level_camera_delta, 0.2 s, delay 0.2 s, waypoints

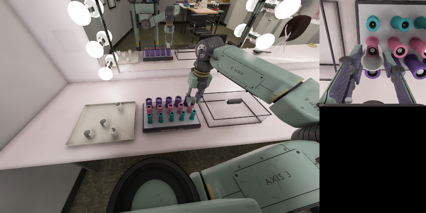R 173 394 396, 0 100 0, -99 0 -11, 36. Base. Head -6 49. Camera 534, 0 75 66, 100 0 0

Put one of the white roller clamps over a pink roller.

R500519500500501500496 B500500500
